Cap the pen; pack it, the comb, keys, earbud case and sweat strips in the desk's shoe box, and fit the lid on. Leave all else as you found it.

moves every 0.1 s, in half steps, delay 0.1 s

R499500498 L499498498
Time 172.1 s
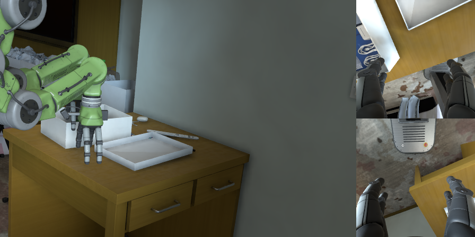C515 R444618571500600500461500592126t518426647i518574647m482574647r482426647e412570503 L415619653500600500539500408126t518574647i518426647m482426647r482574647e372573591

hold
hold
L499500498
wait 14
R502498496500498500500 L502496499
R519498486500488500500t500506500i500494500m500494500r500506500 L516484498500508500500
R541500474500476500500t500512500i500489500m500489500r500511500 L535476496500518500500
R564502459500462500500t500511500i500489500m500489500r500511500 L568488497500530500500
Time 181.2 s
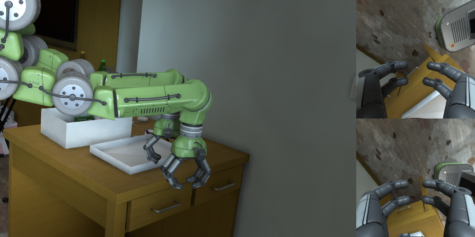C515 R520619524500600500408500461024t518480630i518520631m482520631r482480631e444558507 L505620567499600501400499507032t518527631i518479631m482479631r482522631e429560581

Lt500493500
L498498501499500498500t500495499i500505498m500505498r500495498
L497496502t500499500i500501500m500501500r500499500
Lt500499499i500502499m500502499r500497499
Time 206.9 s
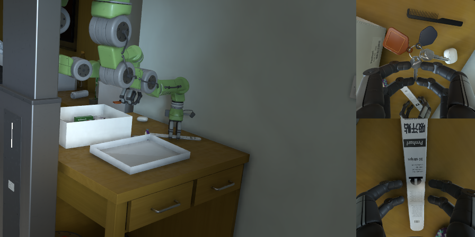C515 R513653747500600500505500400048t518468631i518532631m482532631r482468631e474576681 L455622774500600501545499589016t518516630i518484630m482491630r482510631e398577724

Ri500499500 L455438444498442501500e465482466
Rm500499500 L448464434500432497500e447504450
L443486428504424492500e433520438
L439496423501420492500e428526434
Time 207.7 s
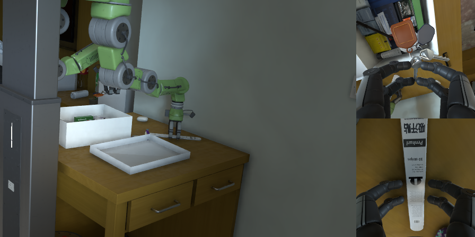C515 R513653747500600500505500400047t518468631i518531631m482531631r482468631e474576682 L433609748505600505452498588016t518516630i518484630m482491630r482510631e374578702

Rr500501500 L482592476493476508500
L492594489495490504500
Ri500501500 L498578497
L499556498
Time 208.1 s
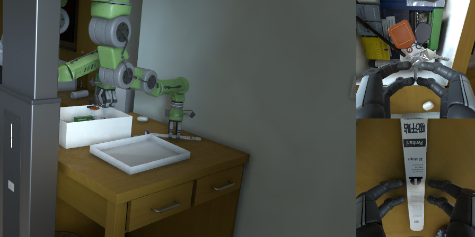C515 R513653747500600500504500400047t518468631i518531631m482531631r482468631e474576682 L429626742500600500434500575016t518516630i518484630m482491630r482510631e369584699

L499538498
L499518498
L499506498
Rm500501501
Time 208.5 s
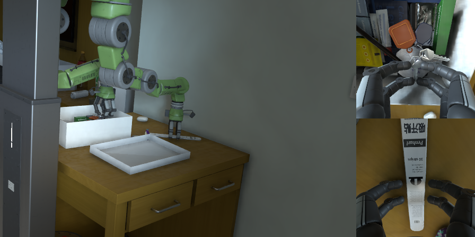C515 R513653747500600500505500400047t518468631i518531630m482531630r482468630e474576682 L428635742500600499434500575016t518516630i518484630m482491630r482510631e368589698

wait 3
L499498498
hold
hold
L499498498
Rr500500501
hold
Rt500504500i500495500m500495500r500505500 L500500500t500498499i500503498m500504498r500495497
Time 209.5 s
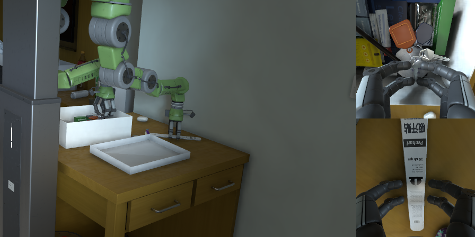C515 R513653747500600500505500400047t518468631i518532630m482531631r482469631e474576682 L428635743500600500434500575016t518516630i518484630m482491630r482510631e368589698

L500504500t500500501i500501500m500501500r500499500
R499500498m500495500r500505500 Lt500501500i500499500m500499500r500501500
R499500498t500505500i500495500m500495500r500505500 L499500498t500502500i500498500m500498500r500502500
Ri500495500m500495500r500505500 L499480498t500503499i500497500m500497500r500503500
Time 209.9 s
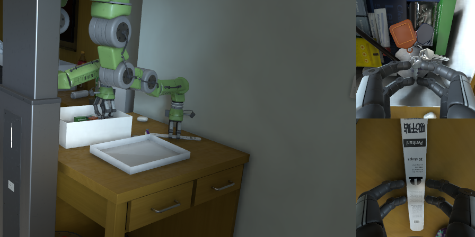C515 R513653747500600500505500400039t518472631i518527630m482527630r482473630e474576682 L428635743500600500434500575017t518517630i518484630m482491630r482510631e368589698

Ri500495500m500495500r500505500 L499452498t500503500i500496500m500496500r500504500
Rt500502500i500495500m500495500r500505500 L502432513501498502500t500505500i500494500m500490500r500510500
Rt500502500i500495500m500495500r500505500 L508428541501494502500t500503500i500497500
Rt500503500i500495500m500495500r500505500 L515442569500492500500t500501500
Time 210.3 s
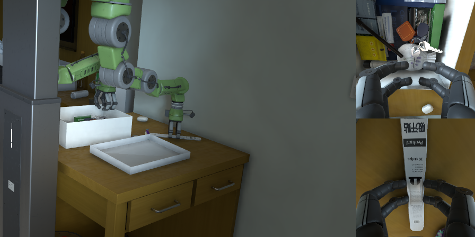C515 R513653747500600500505500400029t518476631i518521630m482521630r482479630e474576682 L429625745499600500433499574026t518521630i518479630m482484630r482516631e370585699

Rt500504500i500495500m500495500r500505500 L518470594500492500500i500501501
Rt500504500i500495500m500495500r500505500 L519496606500490500500
Rt500504500i500495500m500495500r500505500 L520508610502488499500m500499500
Rt500504500i500495500m500495500r500505500 L521520607502488499500
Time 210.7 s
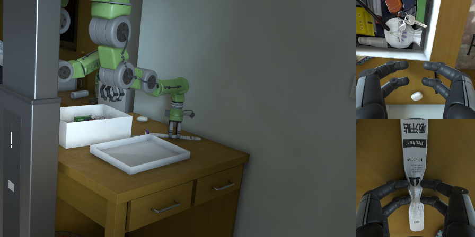C515 R513653747500600500505500400020t518480631i518516630m482516630r482484630e474576682 L433620765499600499428500569026t518521630i518479631m482480630r482521631e381580710

Rt500504500i500495500m500495500r500505500 L518530604503490500500e545502569
Rt500504500i500495500m500495500r500505500 L520538603504490499500
Rt500504500i500495500m500495500r500505500 L519542601504490499500
Rt500504500i500495500m500495500r500505500 L520542600504490499500
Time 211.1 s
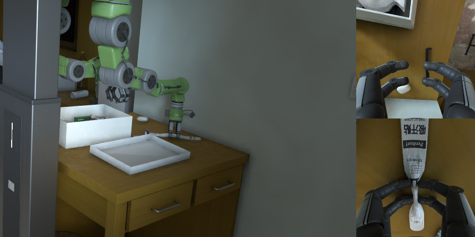C515 R513653747500600500505500400009t518485631i518510630m482510630r482490630e474576681 L437627787499600499423500564026t518521630i518479631m482479631r482521631e392580725

Rt500505500i500495500m500495500r500505500 L519542598503490498500
Rt500505500i500495500m500495500r500505500 L516538588503492498500
Rt500505500i500495500m500494500r500506500 L513530568504494499500
Rt500505500i500494500m500499499r500501499 L510518543504496499500
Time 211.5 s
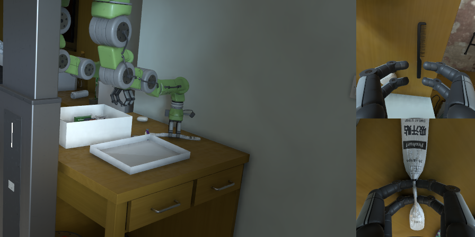C515 R513653747500600500505500400001t518490631i518507632m482509632r482492632e474575681 L441635806499600499419500559026t518521630i518479631m482479631r482521631e399580741

Rt500502499i500497498m500496498r500504498 L504508519
Rt500504496i500493495m500492495r500508495
Rt500505496i500492494m500491495r500509495
hold
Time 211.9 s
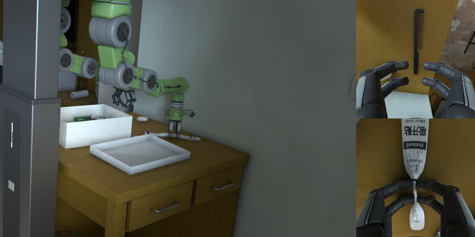C515 R513653747500600500505500400001t518490631i518507632m482509632r482491632e474575681 L442637811500600500418500558026t518521630i518479631m482479631r482521631e401579745

hold
hold
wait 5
L500498497
R499490496 L500510497
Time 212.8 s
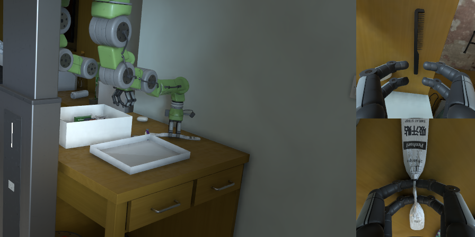C515 R513653747500600500505500400001t518490631i518507632m482509632r482491632e474575681 L442637811500600500418500558026t518521630i518479631m482479631r482521631e401579745

R499466496 L499534498
R499436498 L500554500
R496408498 L498564501
R489394496498498501500 L500558500
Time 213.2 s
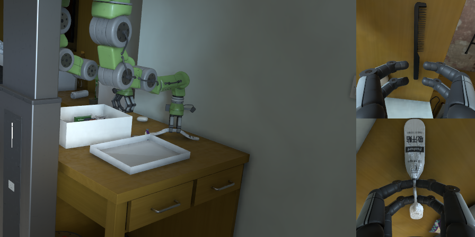C515 R513644747500600500505500400001t518490631i518507632m482509632r482491632e473574680 L443645811500600500418500558026t518521630i518479631m482479631r482521631e401581745

R477392490498494501500 L498542497
R465394484498492501500 L498524497
R453398478498490501500 L499508498
R448400477498488501500
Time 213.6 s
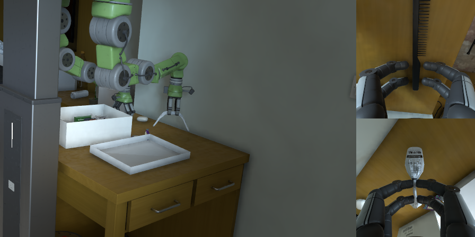C515 R507622745500600500508500400001t518490631i518507632m482509632r482491632e470567678 L442653811500600500418500558026t518521630i518479630m482479630r482521630e401584745

R445404477498488501500
R439410476498488501500 Li500499500
R428422471497486500500e466472475
R418442467502482499500
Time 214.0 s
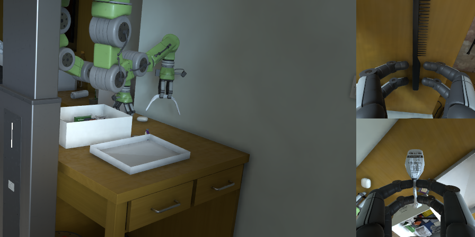C515 R495603740500600501517501401001t518490631i518507632m482509632r482491632e464558672 L442653811500600500418500558026t518521630i518479630m482479630r482521630e401584746

R408468461510480497500 Li500499501
R403488458515478496500
R399498453516478495500 Lm500500501
R397500453518478497500
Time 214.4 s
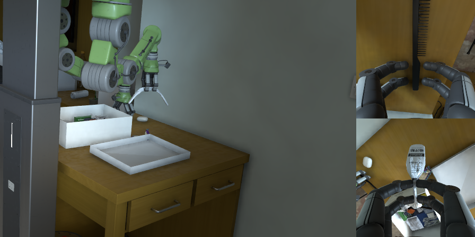C515 R476596733503600509531508405001t518490631i518507632m482509632r482491632e455566662 L442653811500600500418500558026t518521630i518479630m482479630r482521630e401584746

R395502454514476499500
R394502455511476502500
R396502455508476501500
R395500454507476502500
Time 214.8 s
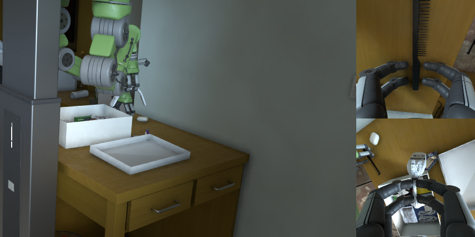C515 R455596724503598521546517413001t518490631i518507632m482509632r482491632e447575648 L442653811500600500418500558026t518521630i518479630m482479630r482521630e401584746

R395500454504476505500
R396506455499476506500
R399516459494476505500
R410534463486478501500
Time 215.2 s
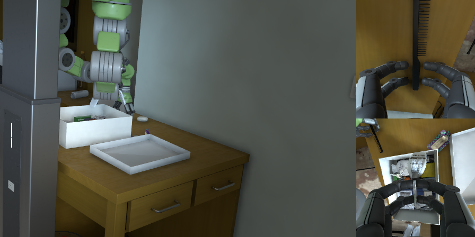C515 R433597716497597523560520422001t518490631i518507632m482509632r482491632e445578638 L442653811500600500418500558026t518521630i518479630m482479630r482521630e401584746

R440568477472486496500 Li500498502
R469596488465496494500
R488608497472500493500 Lm500499501
R496606498485500496500e498540507 L500502497e500498500
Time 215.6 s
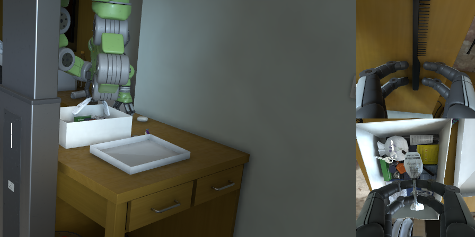C515 R422612711499600504566503425001t518490631i518507632m482509632r482491632e443579640 L442653811500600500418500558026t518521630i518479631m482479631r482521631e402584746

R500592497e500522497 Le500504500
R500572497
R500554497
R499534498
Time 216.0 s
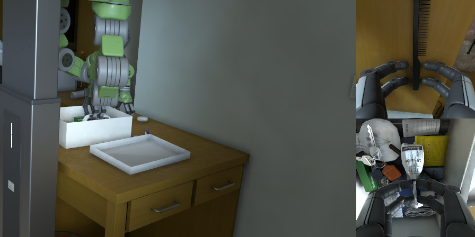C515 R422630711500600499566499425001t518490631i518507632m482509632r482491632e443585640 L442653811500600500418500558026t518521630i518479631m482479631r482521631e401584746

R499516498
hold
hold
hold
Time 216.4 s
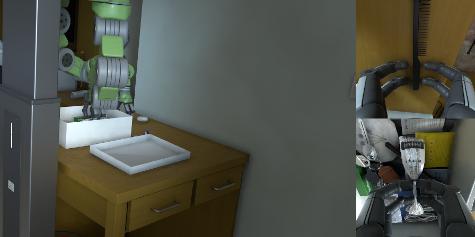C515 R422634711500600499566500425001t518490631i518507632m482509632r482491632e443588639 L442653811500600500418500558026t518521630i518479631m482479631r482521631e401584746

hold
Li500497501
Lm500498500
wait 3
Lm500499501
Li500498502
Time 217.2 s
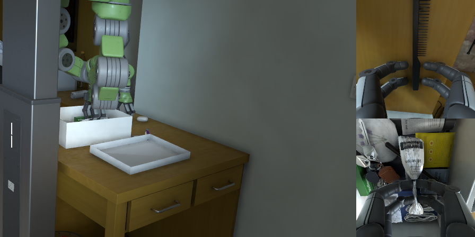C515 R422634711500600500566500425001t518490631i518507632m482509632r482491632e443588639 L442653811500600500418500558026t518521630i518479630m482478630r482521630e401584746

hold
hold
hold
hold
Lm500500501
hold
hold
Li500497502
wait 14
Lm500500501
hold
R502502499t500504498i500493496m500492496r500508496 Lt500496500i500503501m500504500r500496500
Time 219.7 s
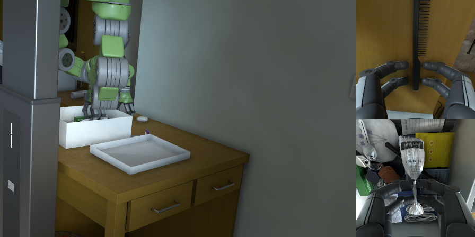C515 R422634711500600500566500425001t518490631i518507632m482509632r482492632e443588639 L442653811500600500418500558026t518521630i518479631m482479631r482521631e401584746

R502510499t500497499i500502498m500501498r500498498 Lt500495500i500505500m500505500r500495500
R500516500t500486501i500517500m500515499r500485499 L499500498m500505500r500495500
Rt500479500i500524500m500522499r500478499 Lt500497500i500505500m500505500r500495500
R499490498i500522500m500521500r500479500e500506503 Li500505500m500505500r500495500e500498500
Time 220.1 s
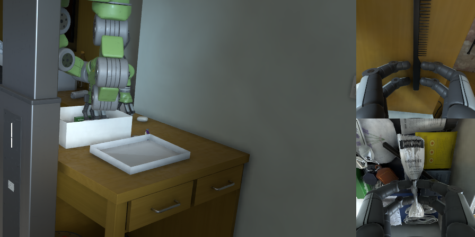C515 R422636711500600499566500425016t518482631i518514631m482515631r482485631e444589639 L443653811500600500418500558017t518516630i518483630m482483631r482516631e402584746

R499454496 Lt500498500i500505500m500505500r500495500
R509428496500502500500 Lt500497500i500505500m500505500r500495500
R538426497500512500500r500498500 Lt500496500i500505500m500499500r500501500
R569442498500524500500 Lt500501500i500501499m500501499r500499499
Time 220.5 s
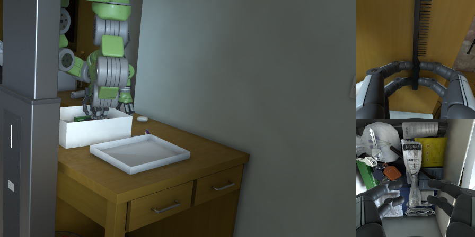C515 R424626711500600500565500424047t518468631i518531630m482531631r482468631e443586640 L442653811500600500418500558011t518514630i518488631m482487631r482513631e401584746

R593468497499534498500 Lt500499499i500504498m500504498r500496498
R608488497497538500500 Lt500498498i500505497m500507497r500493497
R612498496498540501500
R612500496500540500500 Lm500505498
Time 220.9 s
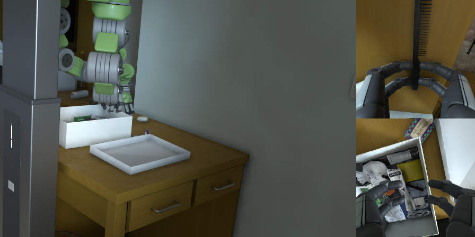C515 R443619710499600499545500411047t518468631i518531630m482532631r482468631e445581638 L442653811500600500418500558010t518514630i518488630m482488630r482513630e402584746

R612502496500540497500 Lr500494498
R615502496499538498500 L499494496
R615506496499538498500 L498472494
R612512496499540498500 L497442490r500494497
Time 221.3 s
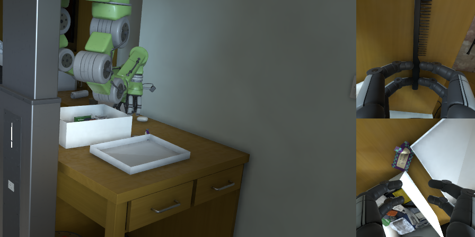C515 R467620710498600500518500402047t518468631i518531630m482532631r482468631e447580639 L442652810500600500418500558010t518514630i518488630m482488630r482513631e401584745

R611520494500540497500 L498418477500502500500
R612522496500538497500 L495404464
R612522496500538497500 L494398455498504501500
R612524496500540497500 L490402447498506501500
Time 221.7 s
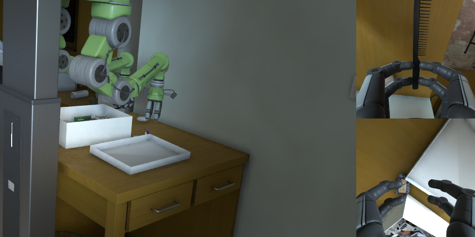C515 R490624709497600500490499401047t518468631i518531630m482532631r482468631e452582645 L441635806500600501419500558010t518514630i518488630m482488630r482513631e400581741

R610524497500540497500 L489418433498506501500
R612524496500538497500e530506523 L485438416498508501500e476490445
R612524496502538499500 L483464400497508500500
R612524496502540499500 L481486392497510500500
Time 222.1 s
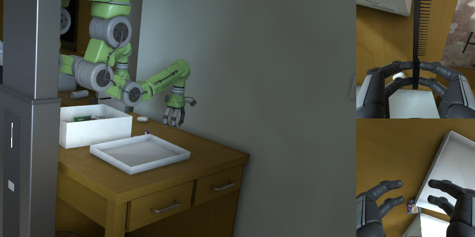C515 R513629708498600500463499407047t518468631i518531630m482532631r482468631e462584652 L439620791500600501422499563010t518514630i518488630m482488630r482513631e395577732

R610522497500540497500 L481498389497510502500
R609522498500538497500 L481500389497510502500
R609522498502538499500 L481500389497510500500
R600520497502536499500 L480500390497510500500
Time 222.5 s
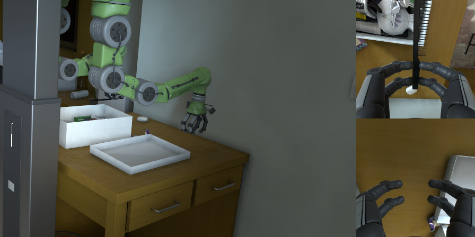C515 R536634707497600500438499421047t518468631i518531630m482532631r482468631e476583659 L434619768500600501426499568010t518514630i518488630m482488630r482513631e386578715

R582516499500528497500 L480500390498510501500r500493496
R557510499502520496500 L480506390497510502500
R529504498 L481520394496510501500
R507500500500504497500 L483538410497508500500
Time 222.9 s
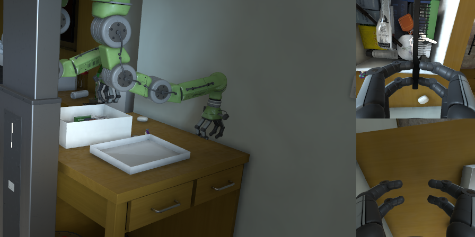C515 R552637706497600501425499434047t518468631i518531630m482532631r482468631e489580663 L430620746500600501431499573010t518514630i518488630m482488630r482513631e373578701

L488556444
L494560475
L498550494
R500500500 L499534498
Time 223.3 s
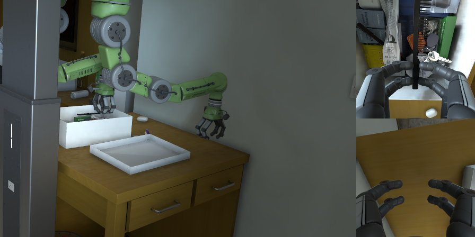C515 R552637706498600501424499434047t518468631i518531630m482532631r482468631e489580663 L428631736500600501433500574010t518514630i518488630m482488630r482513631e364582696

L499516498
R499498498e499500498 Le509544506
L499498498500502500500
hold
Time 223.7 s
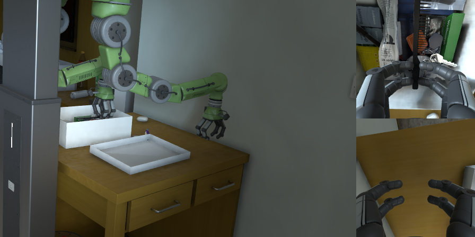C515 R552637706498600501425500434047t518468631i518531630m482532631r482468631e489580663 L428634736500600500433500575010t518514630i518488630m482488630r482513631e364587696

L497500500
hold
Lt500499500i500503499m500503499r500494497
L499504498i500501500m500501500r500498499
L499510498t500501500i500499500m500499500r500501500
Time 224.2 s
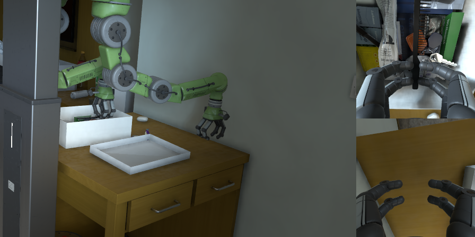C515 R552637706498600501425499434047t518468631i518531630m482532631r482468631e489580663 L428634736500600500434500575010t518514630i518488630m482488630r482513631e365589696

Lt500502500
L497498500t500503500i500498500m500498500r500503500
Re501506502 L500470503t500504500i500495500m500495500r500505500
L503442508500502500500t500508501i500490500m500490500r500509500
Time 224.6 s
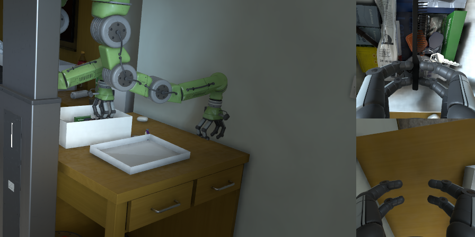C515 R552637706498600501425499434047t518468631i518531630m482532631r482468631e489580663 L428635736500600500434500575012t518515630i518487630m482487631r482514631e364589696

L516426525500510500500t500513502i500485500m500486500r500513500
L528428547500518500500t500516504i500482503m500483503r500517503
L540450570500526500500m500487503
L549480585500530500500i500492503
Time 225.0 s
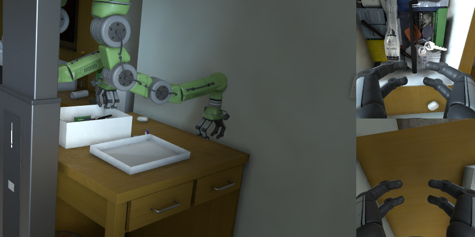C515 R552637706498600501425500434047t518468631i518531630m482532631r482468631e489581663 L432622741500600500439500579039t518528632i518474631m482474631r482526632e371583700

L554496592500532500500m500496501
L555502593502534499500e573494567
L553512590502534499500e564490562
L552524589503534498500
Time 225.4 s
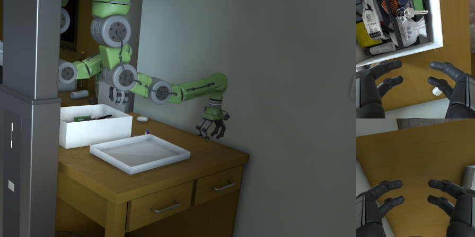C515 R552637706498600501425500434047t518468631i518531630m482532631r482468631e489581663 L443620760499600499459501591053t518535634i518466634m482466634r482534634e387580713

L553530587503534498500
L555532589503532498500
L555532589503532498500
L552532589503532498500
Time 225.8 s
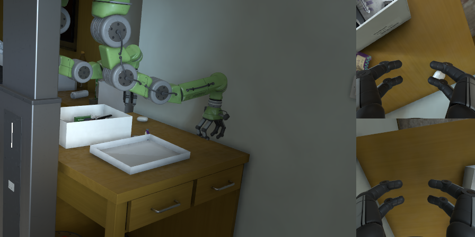C515 R552637706498600501425500434047t518468631i518531630m482532631r482468631e489581663 L455625778499600499482501598053t518535634i518466634m482466634r482534634e401581727

L551530587503532498500
L549528581503532498500
L542524569503526498500
L530518550503520498500
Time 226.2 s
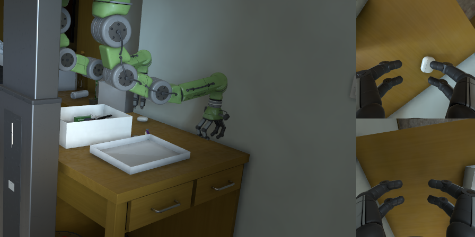C515 R552637706498600501425500434047t518468631i518531630m482532631r482468631e489581663 L466632796499600499505502600053t518535634i518466634m482466634r482534634e413578742

L516510528
hold
hold
hold
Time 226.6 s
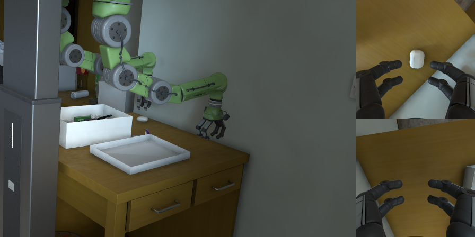C515 R552637706498600501425500434047t518468631i518531630m482532631r482468631e489581663 L471634804500600499514501599053t518535634i518466634m482466634r482534634e417574748

L498526504502504499500
L500554510502508499500
L499566508
L498562504502504499500
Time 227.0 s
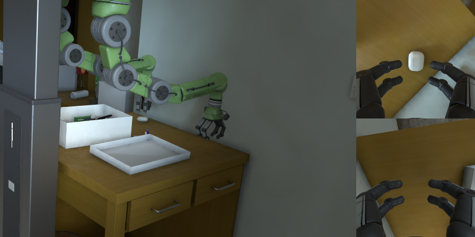C515 R552637706498600501425500434047t518468631i518531630m482532631r482468631e489581663 L471640804500600500516500599053t518535634i518466634m482466634r482534634e417576748

L497550500
L497534500
L499518498
L499504498
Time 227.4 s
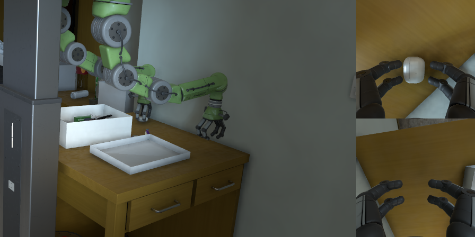C515 R552637706498600501425500434047t518468631i518531630m482532631r482468631e489581663 L471651805500600500518500598053t518535634i518466634m482466634r482534634e418578749

hold
hold
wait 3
L496496498
hold
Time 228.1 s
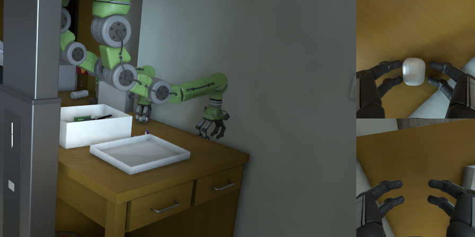C515 R552637706498600501425499434047t518468631i518531630m482532631r482468631e489581663 L471652805501600500518499598053t518535634i518466634m482466634r482534634e418578749

hold
hold
Rt500496505i500506508m500506508r500494508 Lt500494497i500505497m500505497r500495497
Rt500492511i500512515m500512515r500488515 L499496498
Rt500483514i500516514m500515514r500485514 Lt500495497i500504497
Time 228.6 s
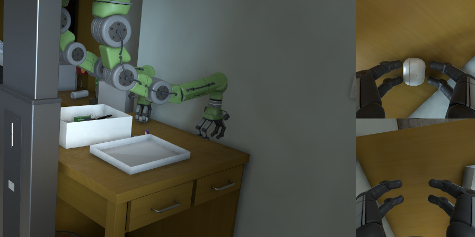C515 R552637706498600501425499434053t519466634i518535635m482535635r482465635e489581663 L471651805501600501518499598048t518532633i518468633m482468632r482532633e418578749

Rt500481510i500515508m500515508r500485508 Lt500499499i500503499m500503499r500497499
Rt500480505i500517503m500517503r500483503 Li500505499m500505499r500494499
Rt500483501i500518501m500518501r500482501 Li500505500m500505500
Rt500482500i500519500m500519500r500481500 Lt500495500i500505500m500505500r500495500
